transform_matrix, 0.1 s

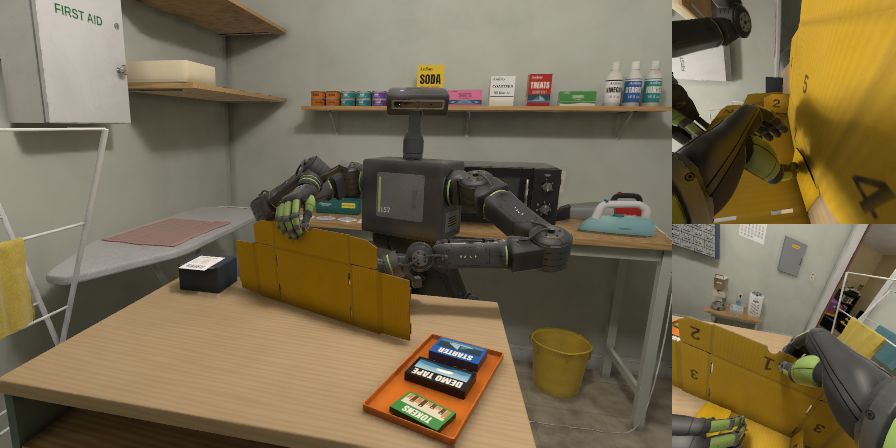R 537 -15 195, 31 39 -87, 94 0 34, 0, tips 17 56 121, 21 70 124, 4 65 126, -13 65 121, -27 67 109. L 485 52 28, 71 -28 -64, 18 96 -22, 51, tips 14 -14 124, 21 -80 125, 4 -80 125, -12 -81 122, -27 -83 109. Base. Camera 1331 649 445, -79 -57 -21, -59 81 1
right matrix: -0.133 0.941 0.312 0.537 0.922 0.001 0.388 -0.015 0.364 0.339 -0.867 0.195; gripper: 0.000; thumb: 0.017 0.056 0.121; index: 0.021 0.070 0.124; middle: 0.004 0.065 0.126; ring: -0.013 0.065 0.121; little: -0.027 0.067 0.109
left matrix: -0.680 0.182 0.710 0.485 -0.041 0.958 -0.284 0.052 -0.732 -0.222 -0.644 0.028; gripper: 0.051; thumb: 0.014 -0.014 0.124; index: 0.021 -0.080 0.125; middle: 0.004 -0.080 0.125; ring: -0.012 -0.081 0.122; little: -0.027 -0.083 0.109
base: 0.000 0.000 0.000

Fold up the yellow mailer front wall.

right matrix: -0.176 0.882 0.437 0.526 0.924 -0.005 0.382 -0.016 0.339 0.471 -0.814 0.184; thumb: 0.017 0.070 0.114; index: 0.021 0.064 0.123; middle: 0.005 0.048 0.119; ring: -0.013 0.063 0.120; little: -0.027 0.065 0.109
left matrix: -0.691 0.174 0.701 0.485 -0.048 0.957 -0.285 0.052 -0.721 -0.231 -0.654 0.023; gripper: 0.056; thumb: 0.022 -0.009 0.125
